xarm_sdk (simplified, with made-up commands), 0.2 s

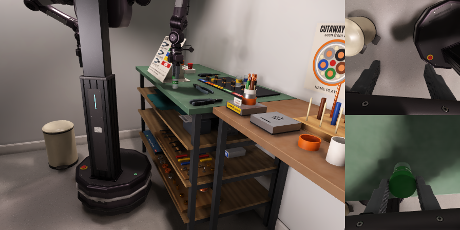R -28 -432 922, 0 0 -100, -87 -50 0, 40. L 232 281 903, 0 0 -100, -50 -87 0, 66. Base. Camera -1352 -658 1187, 92 17 -35, 18 -98 2
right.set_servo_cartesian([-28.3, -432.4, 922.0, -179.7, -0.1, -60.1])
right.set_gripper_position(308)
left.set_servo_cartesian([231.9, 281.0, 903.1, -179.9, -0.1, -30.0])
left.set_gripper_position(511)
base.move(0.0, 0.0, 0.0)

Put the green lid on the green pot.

right.set_servo_cartesian([-28.7, -432.2, 915.4, -179.8, -0.1, -60.0])
right.set_gripper_position(233)
left.set_servo_cartesian([231.8, 280.8, 903.1, -179.9, -0.1, -30.0])
base.move(-0.1, 0.0, 0.0)
